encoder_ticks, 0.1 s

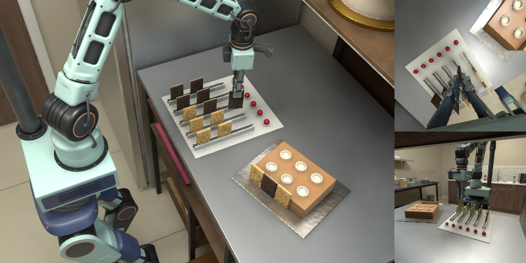R joints -27 31 -32 95 17 59 9, 537 26 160, -1 -2 -100, -33 -94 2, 7. Torso joints 386. Base. Camera 6 -821 1140, 27 58 -77, 91 -42 1
1739,2403,1685,3133,2244,2719,2156,7,386,0,0,2048

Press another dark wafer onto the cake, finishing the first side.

1769,2391,1635,3143,2242,2740,2205,8,386,0,0,2048
